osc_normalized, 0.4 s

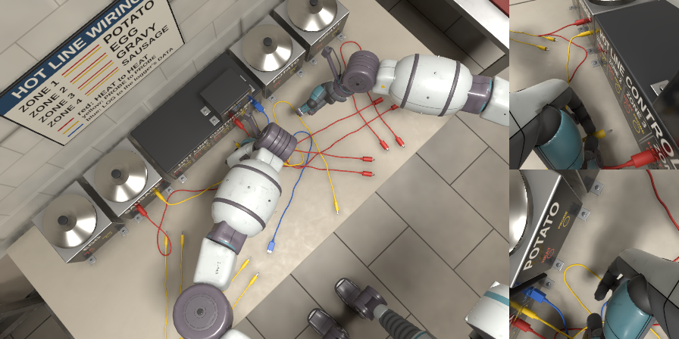R 712 -348 87, 21 87 -45, 5 -47 -88, 12, tips 24 35 133, 26 81 135, 9 54 93. L 774 -160 45, 32 -33 -89, -5 -94 33, 0, tips 25 -48 132, 27 -72 135, 9 -56 78. Base. Camera 539 7 1260, 13 -12 -98, -73 -68 -2

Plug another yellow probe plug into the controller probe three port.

[0.000, 0.000, 0.000, 0.000, 0.000, 0.000, 0.79, 0.000, 0.000, 0.000, 0.000, 0.000, 0.000, 0.000, 0.000, 0.000, 0.041, -0.001, -0.017, 0.000, 0.000, 0.000, 1.00, -0.006, 0.031, 0.025, -0.006, -0.037, 0.029, 0.000, -0.006, -0.006, 0.000, 0.000, 0.000]
